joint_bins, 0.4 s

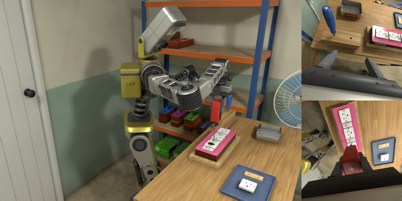R joints 94 72 -77 124 -79 103 2, 342 -288 253, 0 0 -100, 77 -64 0, 42. L joints 35 37 -43 134 -136 87 24, 397 71 164, 46 -42 -79, -68 -74 0, 86. Torso joints 474. Base. Camera -46 -1368 715, 6 93 -36, 100 -7 -1

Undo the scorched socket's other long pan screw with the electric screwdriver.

128 128 128 128 128 128 128 73 128 128 128 128 128 128 128 199 128 128 128 128
